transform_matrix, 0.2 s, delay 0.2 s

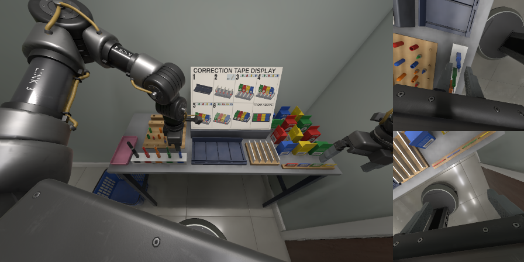R 445 -385 210, 0 0 -100, 0 -100 0, 110. L 410 180 137, 0 0 -100, -96 -27 0, 25. Camera 125 21 598, 63 18 -76, 27 -96 0
right matrix: 1.000 -0.001 0.000 0.445 -0.001 -1.000 0.000 -0.385 0.000 0.000 -1.000 0.210; gripper: 0.110
left matrix: 0.265 -0.964 -0.005 0.410 -0.964 -0.265 0.000 0.180 -0.001 0.005 -1.000 0.137; gripper: 0.025

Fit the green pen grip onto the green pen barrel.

left matrix: 0.265 -0.964 -0.004 0.422 -0.964 -0.265 0.000 0.215 -0.001 0.004 -1.000 0.174
